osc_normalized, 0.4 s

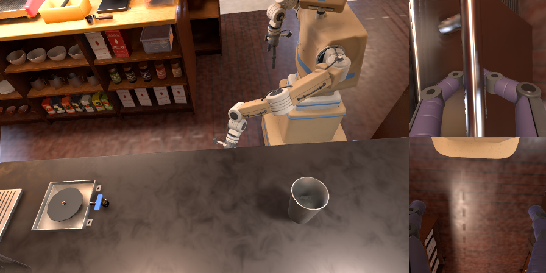R 283 22 797, 0 0 -100, 0 100 0, 126, tips 0 -74 146, 0 74 147. L 577 524 541, 38 59 -71, -1 -77 -64, 0, tips 0 4 141, 0 -5 143. Camera 551 1156 1646, 8 -60 -79, -99 1 -10

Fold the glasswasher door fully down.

[-0.001, 0.002, 0.001, 0.000, 0.000, 0.000, -1.00, 0.000, 0.000, 0.000, 0.000, 0.000, 0.000, -0.008, -0.264, -0.063, 0.038, -0.080, -0.072, 1.00, 0.000, 0.035, 0.038, 0.000, -0.051, 0.059]
